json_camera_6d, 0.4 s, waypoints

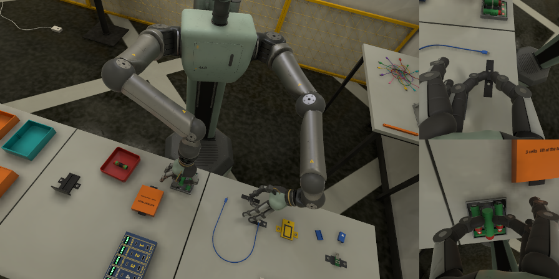R -115 174 980, -21 63 74, -94 -35 3, 12, tips 0 -17 130, 23 78 145, 0 13 131, -23 79 144. L 172 235 949, -76 17 63, 29 -78 55, 3, tips 0 12 145, 23 -78 145, 0 -9 147, -23 -78 145. Base. Camera 969, 11 -56 -82
{"right": {"position": [-0.115, 0.174, 0.980], "rotation": [-0.279, 0.691, -0.667, -0.938, -0.345, 0.034], "gripper": 0.012, "thumb": [0.000, -0.017, 0.130], "index": [0.023, 0.078, 0.145], "middle": [0.000, 0.013, 0.131], "ring": [-0.023, 0.079, 0.144]}, "left": {"position": [0.172, 0.235, 0.949], "rotation": [-0.585, -0.603, -0.542, 0.290, -0.780, 0.554], "gripper": 0.003, "thumb": [0.000, 0.012, 0.145], "index": [0.023, -0.078, 0.145], "middle": [0.000, -0.009, 0.147], "ring": [-0.023, -0.078, 0.145]}, "base": [0.000, 0.000, 0.000]}

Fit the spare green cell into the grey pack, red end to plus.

{"right": {"position": [-0.116, 0.178, 0.986], "rotation": [-0.268, 0.682, -0.681, -0.940, -0.341, 0.028], "gripper": 0.000, "thumb": [0.000, -0.003, 0.121], "index": [0.023, 0.078, 0.145], "middle": [0.000, -0.007, 0.118], "ring": [-0.023, 0.078, 0.144]}, "left": {"position": [0.171, 0.235, 0.949], "rotation": [-0.586, -0.603, -0.541, 0.291, -0.780, 0.554], "gripper": 0.000, "thumb": [0.000, 0.003, 0.142], "index": [0.023, -0.078, 0.145], "middle": [0.000, 0.002, 0.142], "ring": [-0.023, -0.078, 0.145]}, "base": [0.000, 0.000, 0.000]}
